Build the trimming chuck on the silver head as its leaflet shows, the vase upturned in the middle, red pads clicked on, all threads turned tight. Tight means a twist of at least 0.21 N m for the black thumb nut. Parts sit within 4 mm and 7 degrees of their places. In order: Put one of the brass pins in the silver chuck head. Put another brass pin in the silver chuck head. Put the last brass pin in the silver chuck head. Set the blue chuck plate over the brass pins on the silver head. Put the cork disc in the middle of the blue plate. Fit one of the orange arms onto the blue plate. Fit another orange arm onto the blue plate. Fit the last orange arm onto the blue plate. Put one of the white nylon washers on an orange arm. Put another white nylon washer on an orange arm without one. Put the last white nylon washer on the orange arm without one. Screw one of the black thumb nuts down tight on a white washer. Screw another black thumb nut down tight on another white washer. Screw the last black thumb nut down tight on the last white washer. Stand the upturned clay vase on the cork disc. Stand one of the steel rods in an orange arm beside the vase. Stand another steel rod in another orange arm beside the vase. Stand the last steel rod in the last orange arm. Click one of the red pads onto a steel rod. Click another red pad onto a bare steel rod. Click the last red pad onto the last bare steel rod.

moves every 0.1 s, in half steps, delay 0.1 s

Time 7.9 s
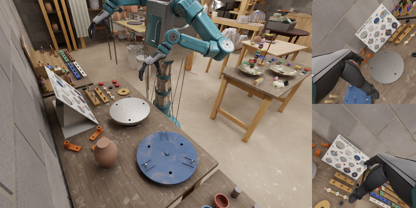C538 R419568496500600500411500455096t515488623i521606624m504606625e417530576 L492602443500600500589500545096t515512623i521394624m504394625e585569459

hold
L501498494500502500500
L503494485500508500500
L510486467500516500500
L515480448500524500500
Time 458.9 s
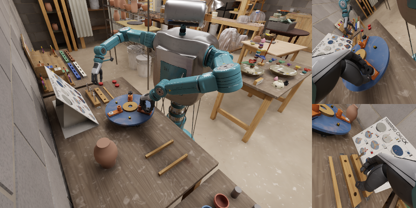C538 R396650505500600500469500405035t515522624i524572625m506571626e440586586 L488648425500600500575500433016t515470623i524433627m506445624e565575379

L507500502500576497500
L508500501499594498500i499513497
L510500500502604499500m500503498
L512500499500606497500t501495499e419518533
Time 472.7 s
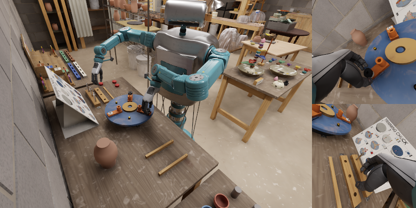C538 R396650505500600500469500405035t515522624i524572625m506571626e440585586 L489646426500600501531499595035t515478624i524428626m506428625e538584391

L501500502498472497500
hold
hold
L500500500500500500500
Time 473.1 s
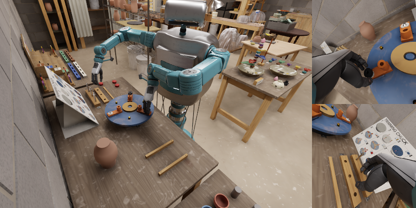C538 R396650505500600500469500405035t515522624i524572625m506571626e440585586 L489646426501600500519500598035t515478624i524428626m506428625e535582394

Le503510498
Le506524495
Li500503499e509538495
L500504497500502500500t500496500i500507499m500505500
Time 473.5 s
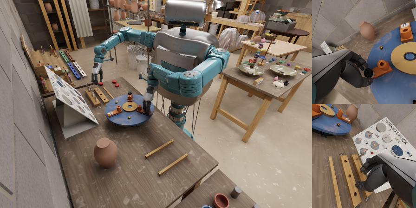C538 R396650505500600500469500405035t515522624i524572625m506571626e440585586 L489646427501600500519500598034t515478624i524429626m506428625e536587393

L502510496501504502500
L502510496501512502500t500496500i500505500m500505500
L500506497498522501500t500501500i500504500m500505500
L500502500498544501500i500499500m500505500
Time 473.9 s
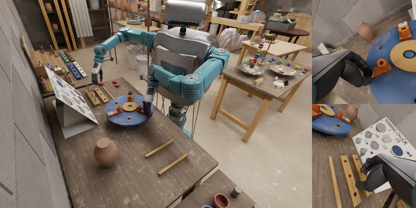C538 R396650505500600500469500405035t515522624i524572625m506571626e440585586 L490648426500600500527500596026t515476624i524435625m506434625e538587392

L500500500501568502500m500505500
L500500500501588502500m500505500
L500498500501598502500m500505500e579464455
L500498500501602502500t500497500i499502500m500501499
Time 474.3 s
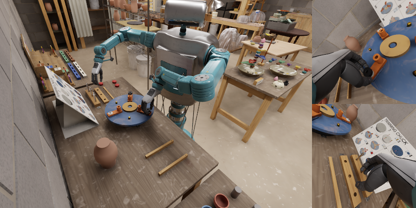C538 R396650505500600500469500405035t515522624i524572625m506571626e440585586 L489648426500600500576500565025t515477624i524433625m506440626e550582384

L500498503501604502500t501492499i499504499m500502498e586466468
L500498503501604502500t501487497i499507498m500503497
L501500504503604500500e548448490
L500498503502588503500t500490498i499509498m500504499
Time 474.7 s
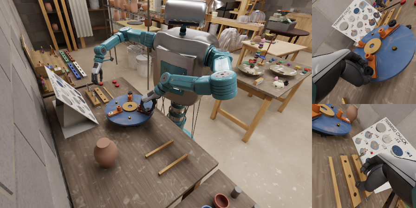C538 R396650505500600500469500405035t515522624i524572625m506571626e440585586 L490648426501600499600499495019t516472623i524433625m506442624e565573379

L498496501502564503500i499510498
L501498502503546500500
L502498503502540499500m500505498e472442519
L501498502500540500500t500492498
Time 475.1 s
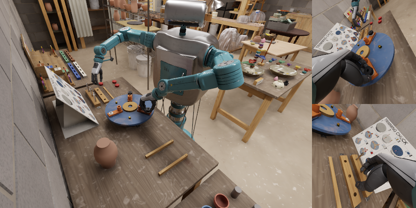C538 R396650505500600500469500405035t515522624i524572625m506571626e440585586 L489648426500600500590500456019t515471624i524432626m506441625e563563381

L502498499500542500500e499506498
L502498499500546500500e520570480
L503498500502552499500e521596478
L504498502502554499500e509586488
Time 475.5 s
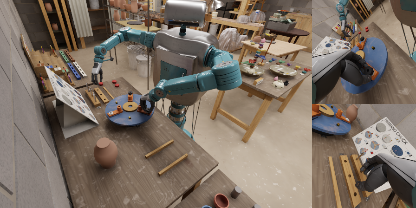C538 R396650505500600500469500405035t515522624i524572625m506571626e440585586 L489648426499600500570500429019t515471624i524432626m506442625e564572380

L506498501500566500500
L507500499499586498500
L507500499500600497500i498511497e436538522
L507500499500606497500t501494498
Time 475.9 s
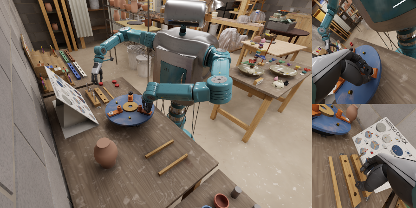C538 R396650505500600500469500405035t515522624i524572625m506571626e440585586 L488648426499600500520500402019t515470623i524431626m506440625e557584381

L509500498502606499500e414514540
L510500497499606498500i499513497m500507497e418504544
L511500494499606498500m500506498e421500549
L509500493496606498500e424490552
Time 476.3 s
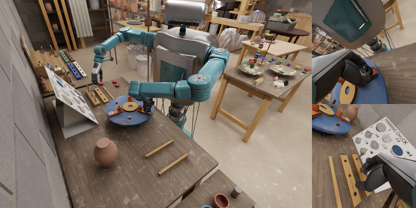C538 R396650505500600500469500405035t515522624i524572625m506571626e440585586 L488648427498600501447500415019t514470623i524432626m506440625e540586391

L508500491496594498500i499511497e440484547
L506500488496574498500t504492499m500507497e457486536
L506500488498548497500
L504500486498522497500
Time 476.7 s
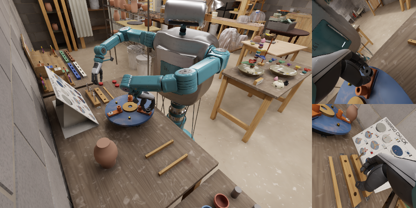C538 R396650505500600500469500405035t515522624i524572625m506571626e440585586 L489648428499600502411500455019t512472624i524434626m506441625e530584398

Lt506491498i499508498
hold
L500500497500500500500
hold
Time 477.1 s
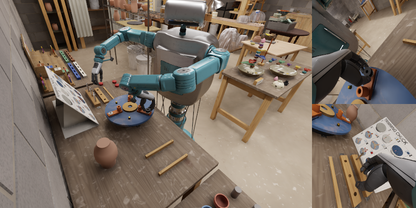C538 R396650505500600500469500405035t515522624i524572625m506571626e440585586 L489648428499600502410500457019t513472624i524434626m506441625e530584399

hold
hold
hold
L500500500500500500500t506490497i498509497
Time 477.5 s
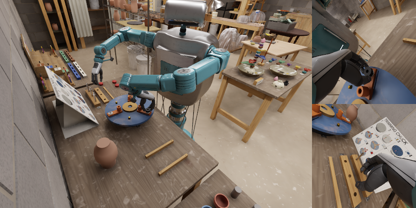C538 R396650505500600500469500405035t515522624i524572625m506571626e440585586 L489648428499600502409500458019t513472624i524434626m506441625e530584399

hold
L500500497
hold
L500500500500500500500
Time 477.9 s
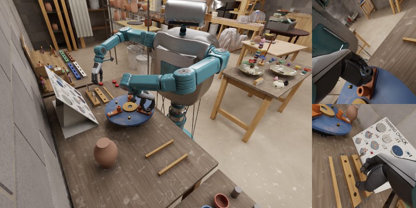C538 R396650505500600500469500405035t515522624i524572625m506571626e440585586 L488648428498600503409499458019t516472624i523434625m506442624e530584399

hold
hold
hold
L505500491496496495500t501493499i499507499m500503499
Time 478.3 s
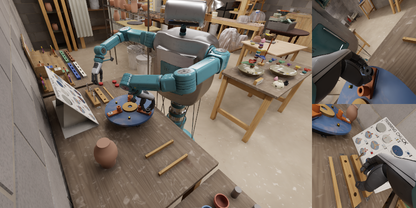C538 R396650505500600500469500405035t515522624i524572625m506571626e440585586 L488648428497600503409499458019t517472624i523434625m506443624e530584398

L508498484495490494500t500498500i500502500m500501500
L508492484495478494500t501500500i500499500m500499500
L507488487496464495500t502501500i500498500
L505490491498442497500t502501500i500498500m500500499e533496471
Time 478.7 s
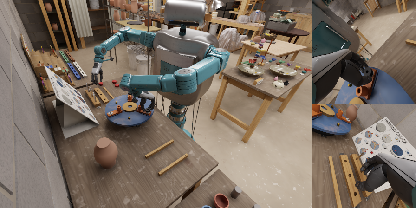C538 R396650505500600500469500405035t515522624i524572625m506571626e440585586 L489647427499600501416500445025t515474624i523433626m505437626e532584396

L503494495500422497500t501501500i500497500m500502498e546498461
L502496496500408497500t501504500i500495500m500498498
L500496497500398497500t500505500i500497500m501494498e576498451
L499496498502394496500t499503500m501494497
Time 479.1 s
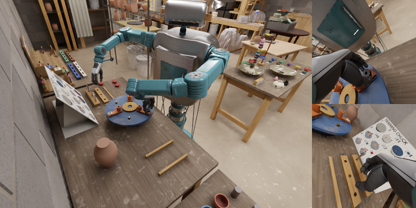C538 R396650505500600500469500405035t515522624i524572625m506571626e440585586 L489647426499600499465499406033t516478624i523428626m506431626e544583387

L500498500503394498500t499500500m501495498e582488459
L501498502503396498500m501498499
L501498502503398498500m500500501e571466474
L502498503503406498500m500502501
